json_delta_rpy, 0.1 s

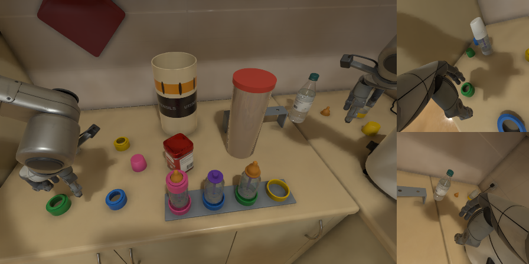R 514 -496 224, 0 1 -100, 70 -71 0, 45, tips 14 20 134, 26 81 136, 7 82 135, -11 44 71. L 456 291 109, 0 -1 -100, -43 -90 1, 71, tips 11 -7 134, 26 -94 135, 7 -94 135, -11 -44 71. Base. Head -8 42. Camera 138 -13 546, 73 -10 -67, -14 -99 0

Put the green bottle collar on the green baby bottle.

{"right": {"position": {"x": 0.0, "y": 0.5, "z": 0.2}}, "left": {"position": {"x": 1.6, "y": 14.8, "z": -7.7}, "rotation": {"roll": 0.1, "pitch": 0.0, "yaw": 6.1}}}
